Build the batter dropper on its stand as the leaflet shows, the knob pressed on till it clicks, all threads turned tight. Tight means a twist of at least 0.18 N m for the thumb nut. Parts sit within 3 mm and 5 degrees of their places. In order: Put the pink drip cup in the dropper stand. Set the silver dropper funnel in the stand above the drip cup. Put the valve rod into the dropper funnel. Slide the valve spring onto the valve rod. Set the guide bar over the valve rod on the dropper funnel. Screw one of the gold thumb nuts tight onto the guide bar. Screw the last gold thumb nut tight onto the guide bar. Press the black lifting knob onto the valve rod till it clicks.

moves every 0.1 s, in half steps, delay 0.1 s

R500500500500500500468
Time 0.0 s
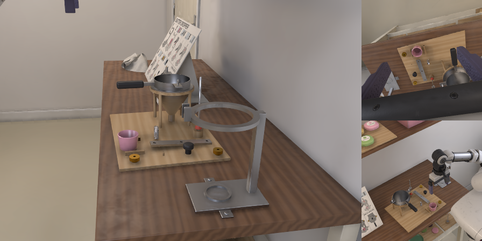C522 R441515465499600500480500598110e435493383

R505504501501502497500
R513512506501504497500
R526526512500508493500
R541542518502514487500
R554554524503520482500
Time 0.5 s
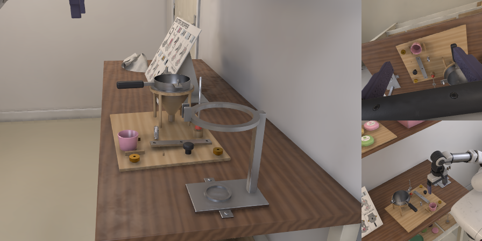C522 R447521467505600500487501599086e436494383

R564564529503522477500
R571570532502524476500e531516517
R573572533502526476500e544524523
R575572532500526477500e551530530
R574570530497524476500e550526538
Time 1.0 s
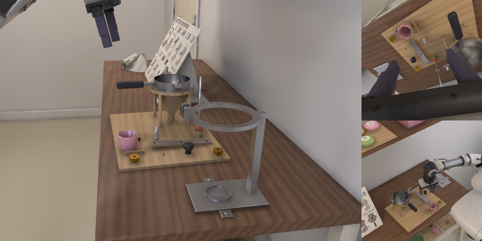C522 R464538475523597498508501600078e442497387

R574566530497524476500e555532542
R576560529497526476500e548522546
R571554525497526476500
R560548515495526475500
R537544499493526476500
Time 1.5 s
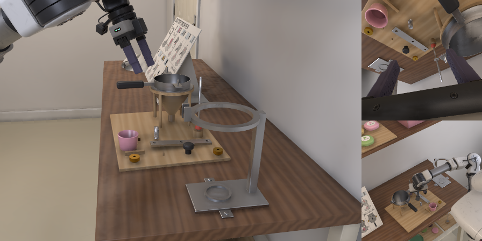C522 R484555482542590486532500595078e455502399

R509546483491524477500e502472531
R481552467489524478500e498472527
R456560457489526478500
R443566450489526481500
R440566450489526481500
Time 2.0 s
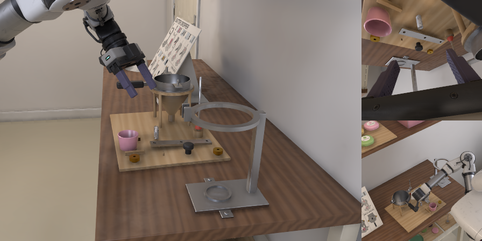C522 R480569474554577466553500585078e456497408

R442560453487526482500
R450552460489522486500
R462540471492516491500
R474526480494512494500
R486514488
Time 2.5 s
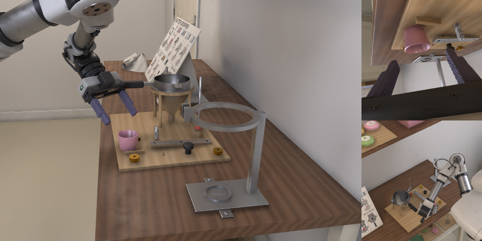C522 R466584463555565448569500572078e464501421

R495504496497502499500
R500500500
hold
hold
R503502498
R507506496
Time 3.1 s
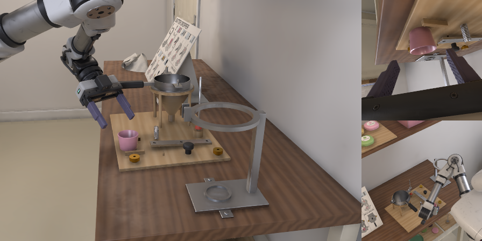C522 R466584463555564446570500572078e464501423

R513514490
R519522484
R524528481
R524532481
R520528483
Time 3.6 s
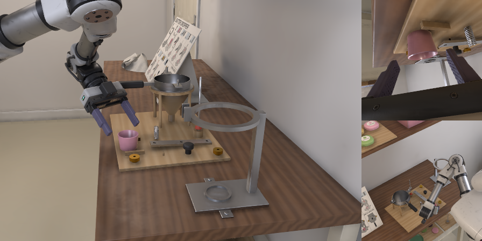C522 R470589459555564446570500572078e464503420

R515522486
R510514489
R506508494
R503504498
hold
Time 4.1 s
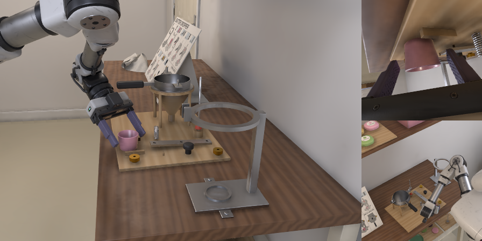C522 R474594456555564446570500572078e465506417

hold
R498500501501500502495
hold
hold
R500500500500500500495
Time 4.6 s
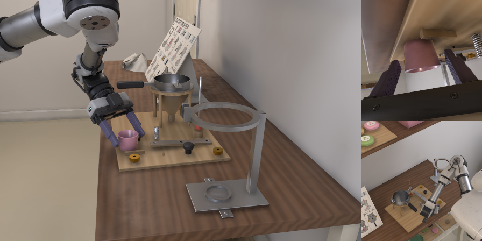C522 R474594456555565447570500572073e465506416

hold
R500500500500500500495
hold
R500500500500500500495
hold
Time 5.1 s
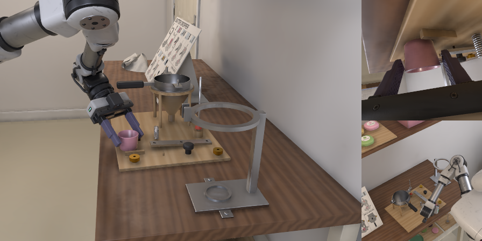C522 R474594456555565447570500572058e465506416

R500500500500500500495
hold
R500500500500500500495
hold
R500500500500500500495
hold
R502496499500500500504
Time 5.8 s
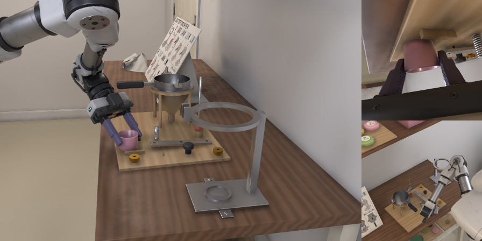C522 R474594456555565447570501572053e465506416

R502488499
R506478499
R519470496499498498500
R537470487e480480466
R554476473500498500500e476502440
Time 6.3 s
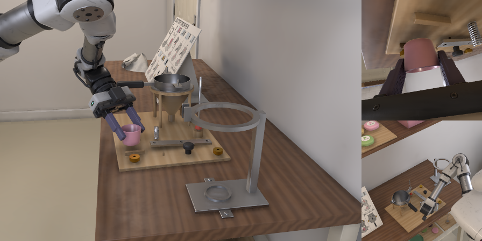C522 R478589455555564447569500572052e461501412

R568486457e472512426
R576498443e470526418
R579504434501498497500e466528423
R579506430e463536422
R576504424499496498500e459534427
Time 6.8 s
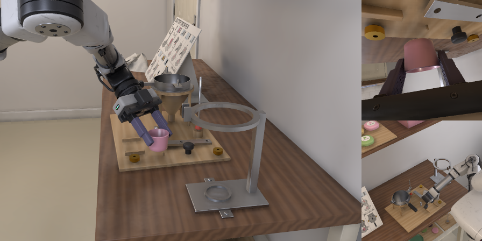C522 R498588439556565448568500573052e452508391

R572504422499494498500e456526433
R567504421499494498500e455532436
R564504420499494498500e455526443
R562506424500492500500
R558506430
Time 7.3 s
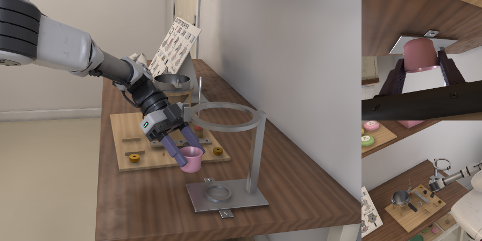C522 R515589419558564450565500576052e442514377

R552506443502496499500
R544506457
R532504472
R520504483
R509502492
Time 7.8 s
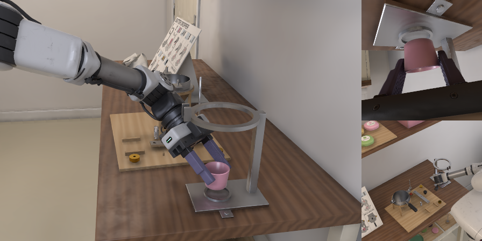C522 R527591406560564452563499578052e438515373

hold
R500500500
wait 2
R500502500497500499500
R500504500496500498500
R502506499495500496500
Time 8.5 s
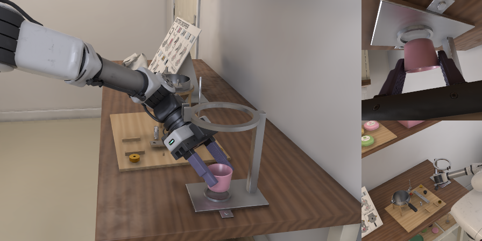C522 R527591406560564451563500578052e438515373

R504510495494500494500
R502512496494502494500
R501512497497502495500
R498508501
R497506502501500502500
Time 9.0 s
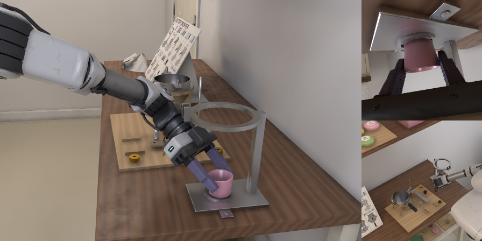C522 R528594405562559448564500577052e440518374

R497504502503500505500
R498504501507500508500
R500504500508500509500
R502504499507500508500
R502504499503500505500
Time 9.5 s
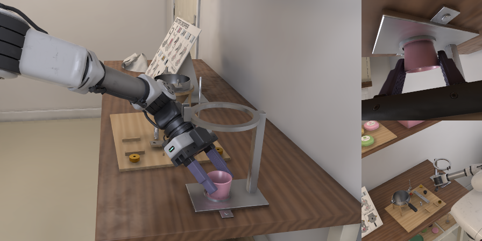C522 R528595405558565452564500577052e439518373

R502502499502500503500
R501504497
hold
R502504499
hold
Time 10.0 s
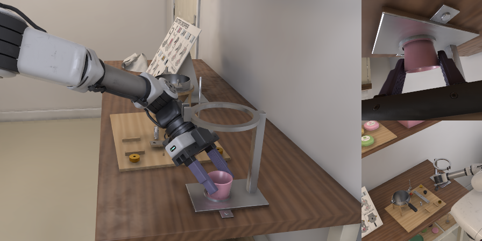C522 R528595405558566452564500577052e439517373

R502504499500500500516
hold
hold
hold
hold
hold
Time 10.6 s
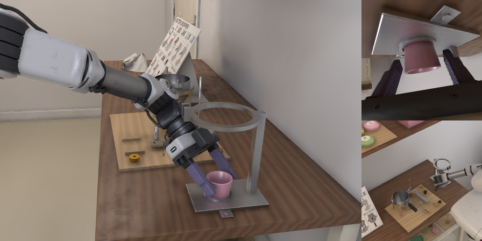C522 R528596405557566452564500577068e439518373

hold
R497494502
R490488506
R481476516
R474462527500498500500
R466456544501494502500
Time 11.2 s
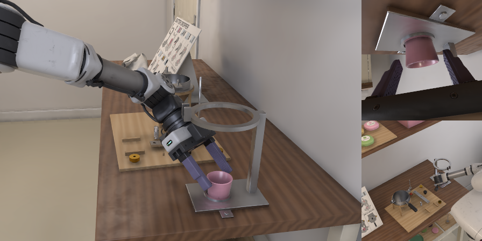C522 R524591409558566453563500578068e438514373

R460454561502488503500e490494494
R459456576502482503500e493508492
R460460589503478505500e502496503
R460464596503476505500e512492512
R460464601503474505500e520514509
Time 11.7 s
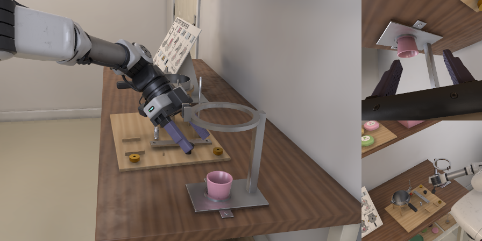C522 R513579430563570465549500587068e437512374

R462466600501474506500e527516514
R461468598502474508500
R460466601501474506500
R460466601503474505500
R460470601503476505500
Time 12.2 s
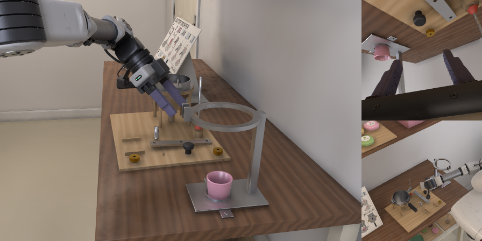C522 R502569458565574482526500597068e445510381

R459472599501476506500e540488551
R452474596501476506500e537490546
R441478589501474506500e540516544
R430482581501470509500e540528539
R422486577501466509500e531516537
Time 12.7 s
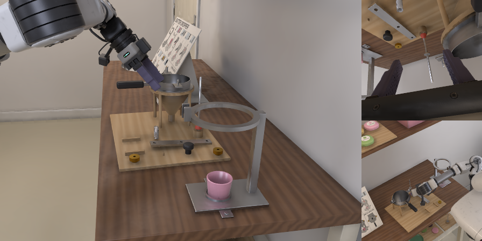C522 R488563483562578499501500600068e456511394

R423488569500468507500e525500538
R428490559500472507500
R445492544500478507500
R465496530500484504500
R481498516499492503500
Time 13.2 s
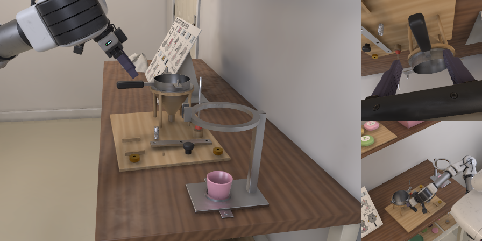C522 R471560498556582513477500597068e461510403

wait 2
R500500500
hold
R500502500500500500495
R504506500
R507514500
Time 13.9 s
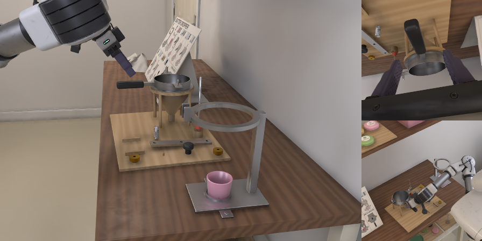C522 R470560498555582513476500597068e461510404

R513524502500500500495
R517534501
R520538502500500500495
R520538502
R515530502500500500495
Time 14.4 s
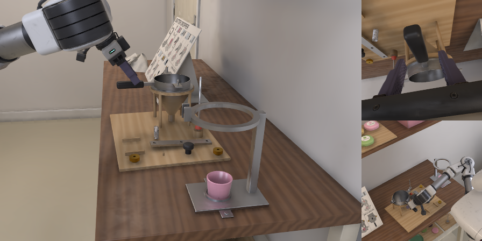C522 R474567499555582513477500597054e462513403

R511522503
R507514503500500500495
R504506502
hold
hold
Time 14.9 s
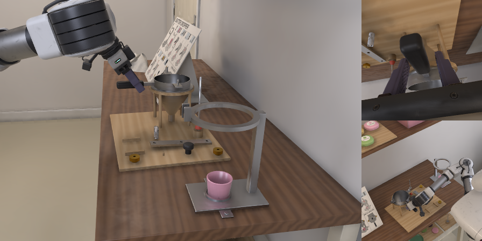C522 R477573499555582513477500597044e463516404

R500502500502500499460
R500502500500500500460
R500500500500500500470
hold
hold
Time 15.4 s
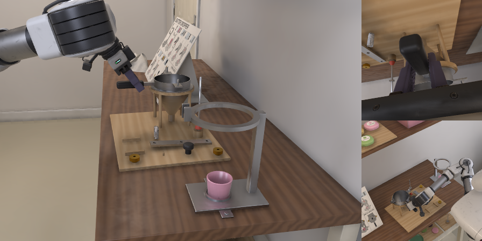C522 R477573499556582514477500597022e463516404

R500492500
R500480500
R500458500e495488496
R500436500e491478496
R499416498e486468497
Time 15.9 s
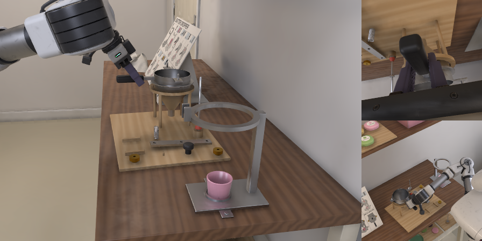C522 R477567499554583513476500597022e463515403

R501402497
R503404486
R509416472
R517434450501502497500
R522452428
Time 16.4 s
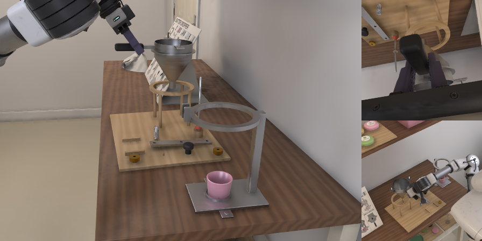C522 R478543495555583514476500597022e457507399

R525466413
R527472405499502498500e450536420
R528476399499504498500e447540427
R530476398e442540430
R528476399e442540437
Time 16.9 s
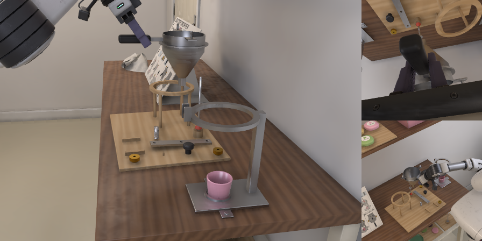C522 R485535470554583513478500598022e445514380

R528476399501504497500
R528478399
R528478399
R528478399499502498500
R528478399
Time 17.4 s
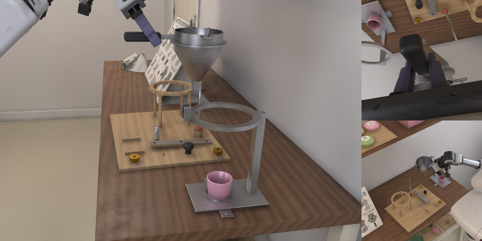C522 R493529439554583512480499598022e426526363

R527476400498502497500
R527478400
R528480402501502497500
R527484405
R523498417499502498500
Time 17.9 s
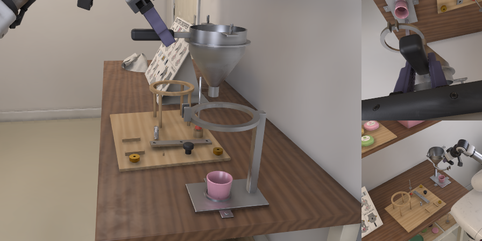C522 R500524415555583512480499598022e417530358

R516518437
R511542461499502498500e483544491
R507562480
R502570492
R499564498501500497500
